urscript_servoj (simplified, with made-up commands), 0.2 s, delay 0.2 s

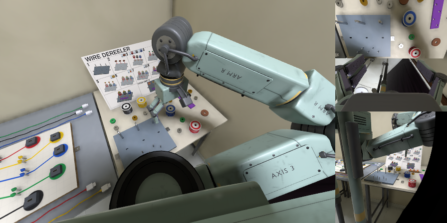R joints 88 104 -55 137 -54 102 -144, 480 -65 989, 0 0 -100, 36 -93 0, 120. Torso joints 619. Base. Head -10 54. Camera 228 -12 1339, 58 -10 -81, -17 -99 0
servoj([1.5308, 1.8097, -0.9643, 2.3929, -0.9501, 1.7771, -2.5086])
rq_move(0)
set_torso([0.619])
set_base([0.000, 0.000, 0.0000])
set_head([-0.1664, 0.9378])

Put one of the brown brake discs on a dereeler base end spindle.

servoj([1.3939, 1.8045, -1.1603, 2.2906, -1.1164, 1.7130, -2.5342])
rq_move(85)
set_base([0.000, 0.000, -0.0004])
